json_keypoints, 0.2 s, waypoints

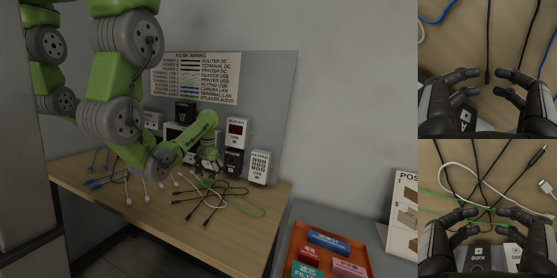R 473 -201 933, 14 0 -99, 0 100 0, 26, tips 18 -21 131, 18 21 131, -18 21 131, -18 -21 131. L 546 373 892, 3 3 -100, -73 69 0, 21, tips 18 19 131, 18 -18 131, -18 -18 131, -18 18 131. Base. Camera -247 -581 1336, 85 46 -28, 49 -87 6
{"right": {"points": [456.1, -201.0, 1051.6, 473.1, -224.0, 932.9, 473.1, -178.3, 932.8], "thumb": [18.4, -20.8, 130.8], "index": [18.4, 20.9, 130.7], "middle": [-18.4, 20.9, 130.7], "ring": [-18.4, -20.9, 130.8]}, "left": {"points": [542.1, 369.2, 1012.2, 531.3, 387.3, 892.3, 561.1, 359.1, 892.4], "thumb": [18.4, 18.8, 131.0], "index": [18.4, -18.2, 131.0], "middle": [-18.4, -18.3, 131.0], "ring": [-18.4, 18.3, 130.9]}, "base": [0.0, 0.0, 0.000]}

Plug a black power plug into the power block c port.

{"right": {"points": [456.1, -201.1, 1051.6, 473.1, -224.0, 932.8, 473.1, -178.4, 932.8], "index": [18.4, 21.2, 130.8], "middle": [-18.4, 21.2, 130.8], "ring": [-18.4, -21.5, 130.7]}, "left": {"points": [541.5, 369.1, 1004.2, 531.5, 387.7, 884.3, 561.3, 359.3, 884.5], "thumb": [18.4, 18.9, 131.1], "index": [18.4, -18.3, 131.1], "middle": [-18.4, -18.3, 131.1], "ring": [-18.4, 18.3, 131.0]}, "base": [0.1, 0.1, 0.000]}
